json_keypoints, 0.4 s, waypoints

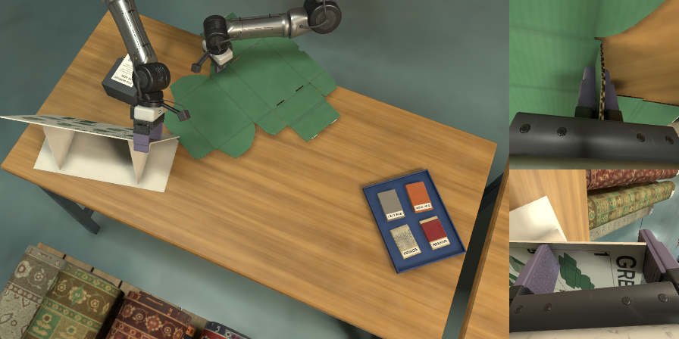R 754 41 223, 68 14 -72, 70 14 70, 94. L 345 46 26, 2 -2 -100, -46 -89 0, 3. Base. Camera 1195 554 1449, -36 -16 -92, -39 92 -1
{"right": {"points": [671.7, 23.7, 309.1, 713.7, 32.7, 183.5, 793.8, 48.5, 263.1]}, "left": {"points": [341.8, 48.1, 146.2, 339.6, 36.2, 26.3, 350.1, 56.4, 26.2]}, "base": [0.0, 0.0, 0.000]}

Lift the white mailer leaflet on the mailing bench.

{"right": {"points": [666.7, 20.9, 282.2, 712.7, 29.1, 157.9, 790.6, 43.4, 239.9]}, "left": {"points": [325.5, 91.3, 128.2, 319.6, 82.9, 8.3, 331.9, 98.7, 8.2]}, "base": [0.0, 0.1, 0.000]}
